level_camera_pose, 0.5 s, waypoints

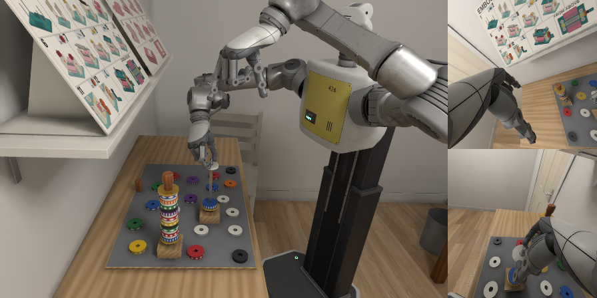R -16 481 875, 38 91 -15, -34 -1 -94, 25, tips 15 21 122, 17 76 124, 7 48 70, -11 46 62. L 38 179 653, 0 100 0, 92 0 40, 74, tips 9 10 133, 16 -112 134, 7 -47 80, -11 -43 71. Base. Camera 1569, 2 44 90, 100 -5 0
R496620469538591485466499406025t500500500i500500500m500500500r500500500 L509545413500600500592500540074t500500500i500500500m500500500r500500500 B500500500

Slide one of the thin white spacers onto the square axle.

R496642469537592486466500406010t500504499i500496499m500500499 L509545413500600500592500540073i501500501m500500501
